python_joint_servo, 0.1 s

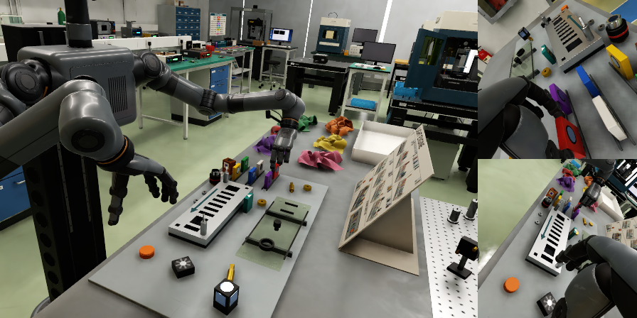R joints 22 57 2 115 99 -99 -41, 485 -265 185, -1 -1 -100, 11 99 -1, 96, tips 17 -13 122, 29 106 123, 6 107 125, -18 107 121. L joints 27 53 -9 86 90 -91 -65, 566 345 61, 1 0 -100, -17 99 0, 23, tips 15 -19 123, 26 -72 125, 6 -44 66, -13 -41 58. Torso joints 655. Base. Camera 888 -692 545, -38 83 -40, 89 44 7
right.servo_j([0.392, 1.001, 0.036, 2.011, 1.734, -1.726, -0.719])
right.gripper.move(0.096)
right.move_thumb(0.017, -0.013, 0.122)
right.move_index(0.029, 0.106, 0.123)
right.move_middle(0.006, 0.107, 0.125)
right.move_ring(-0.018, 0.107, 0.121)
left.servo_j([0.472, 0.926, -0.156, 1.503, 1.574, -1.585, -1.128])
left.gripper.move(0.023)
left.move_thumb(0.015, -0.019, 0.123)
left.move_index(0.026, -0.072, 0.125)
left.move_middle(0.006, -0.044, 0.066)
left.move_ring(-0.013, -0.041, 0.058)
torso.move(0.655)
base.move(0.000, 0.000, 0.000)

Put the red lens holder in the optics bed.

right.servo_j([0.390, 1.001, 0.038, 2.012, 1.734, -1.726, -0.719])
right.move_index(0.029, 0.106, 0.124)
left.servo_j([0.468, 0.945, -0.130, 1.563, 1.583, -1.590, -1.046])
left.gripper.move(0.008)
left.move_thumb(0.019, -0.037, 0.119)
left.move_index(0.025, -0.054, 0.120)
left.move_middle(0.006, -0.045, 0.064)
